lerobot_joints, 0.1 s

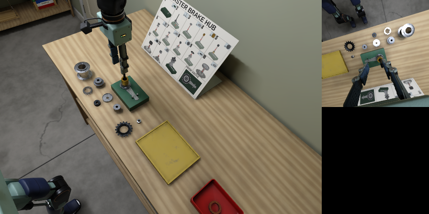R joints -9 36 13 83 -8 62 25, 566 170 1049, 1 1 -100, 3 100 1, 47. Torso joints 413. Base. Camera 317 -296 1573, 40 37 -84, 77 -64 8
{"j1.pos": -8.7, "j2.pos": 35.5, "j3.pos": 13.2, "j4.pos": 83.0, "j5.pos": -8.4, "j6.pos": 61.8, "j7.pos": 25.0, "grip.pos": 34, "t1.pos": 413.0, "forward.pos": 0.0, "left.pos": 0.0, "turn_left.pos": 0.0}

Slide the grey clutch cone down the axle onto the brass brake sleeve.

{"j1.pos": -6.3, "j2.pos": 31.2, "j3.pos": 13.0, "j4.pos": 94.2, "j5.pos": -7.9, "j6.pos": 55.4, "j7.pos": 23.7, "grip.pos": 34, "t1.pos": 412.9, "forward.pos": 0.0, "left.pos": 0.0, "turn_left.pos": 0.0}
